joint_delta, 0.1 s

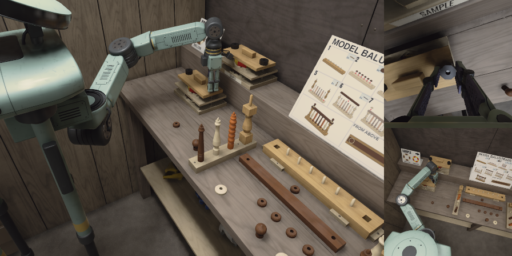R joints -55 106 79 83 75 102 -14, 770 111 122, 0 0 -100, -29 -96 0, 32. Torso joints 619. Base. Camera 113 -821 763, 41 68 -61, 86 -51 0

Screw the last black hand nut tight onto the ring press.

R503490490500512511795468 B500500500
